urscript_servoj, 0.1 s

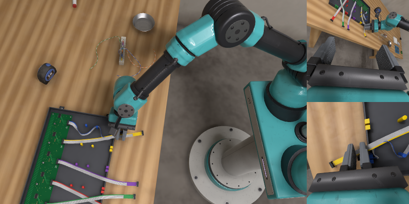R joints -12 55 83 21 34 97, 706 -23 30, 11 54 -83, 98 -21 0, 12. L joints 21 0 127 81 33 88, 460 312 271, 77 -47 -44, -22 -83 52, 94. Camera 712 246 1010, -13 -37 -92, -99 8 10
servoj([-0.2171, 0.9615, 1.4494, 0.3580, 0.5987, 1.6934]) # right
rq_move(223) # right
servoj([0.3611, 0.0048, 2.2158, 1.4173, 0.5846, 1.5325]) # left
rq_move(0) # left

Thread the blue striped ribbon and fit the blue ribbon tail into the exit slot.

servoj([-0.2216, 0.9376, 1.4561, 0.3558, 0.6148, 1.7039]) # right
